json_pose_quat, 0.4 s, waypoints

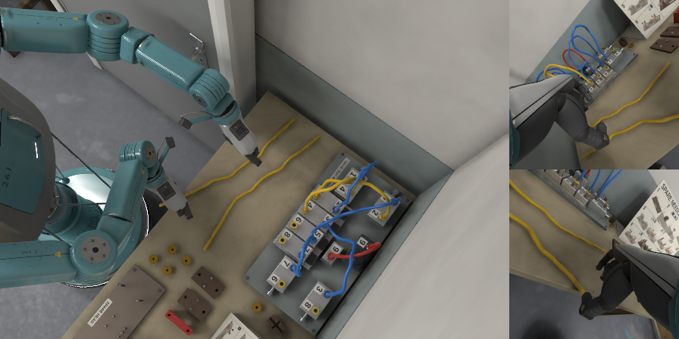R 452 -40 24, 0 0 -100, 57 -82 0, 36, tips 15 12 111, 15 82 112, 7 44 74. L 628 58 167, 0 0 -100, -71 70 0, 35, tips 15 -12 111, 15 -81 112, 6 -43 74. Base. Camera 669 -319 1406, -1 26 -97, 100 -1 -1
{"right": {"position": [0.452, -0.040, 0.024], "rotation": [0.001, -0.955, -0.298, -0.002], "gripper": 0.036, "thumb": [0.015, 0.012, 0.111], "index": [0.015, 0.082, 0.112], "middle": [0.007, 0.044, 0.074]}, "left": {"position": [0.628, 0.058, 0.167], "rotation": [0.002, -0.388, 0.922, 0.000], "gripper": 0.035, "thumb": [0.015, -0.012, 0.111], "index": [0.015, -0.081, 0.112], "middle": [0.006, -0.043, 0.074]}, "base": [0.000, 0.000, 0.000]}

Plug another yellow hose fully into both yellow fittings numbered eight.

{"right": {"position": [0.455, -0.046, 0.001], "rotation": [0.001, -0.954, -0.298, -0.002], "gripper": 0.035, "thumb": [0.015, 0.012, 0.110], "index": [0.015, 0.081, 0.111], "middle": [0.007, 0.044, 0.073]}, "left": {"gripper": 0.034, "thumb": [0.015, -0.013, 0.111], "index": [0.015, -0.081, 0.111]}}
